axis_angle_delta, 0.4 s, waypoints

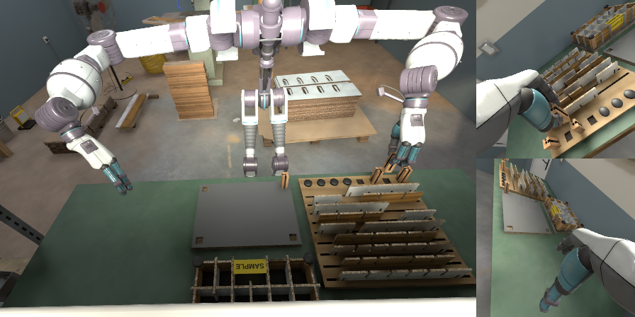R 623 -576 187, 0 0 -100, 66 75 0, 119, tips 21 -14 152, 30 130 154, 6 130 155. L 575 388 178, 0 0 -100, -99 10 0, 19, tips 21 -37 153, 30 -76 155, 6 -77 154. Base. Camera 1139 -123 772, -70 -4 -71, 1 100 -6

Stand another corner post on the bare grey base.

right position: 0.1 0.0 -0.1; thumb: 0.0 0.0 0.0; index: 0.0 0.0 0.0; middle: 0.0 0.0 0.0
left position: 7.0 -12.7 0.2; rotation: -0.01 0.00 -1.00 27.7; gripper: 0.4; thumb: 0.2 -1.6 -0.5; index: -0.1 1.2 -0.4; middle: -0.1 0.4 -0.2
base: 0.0 0.0 0.0
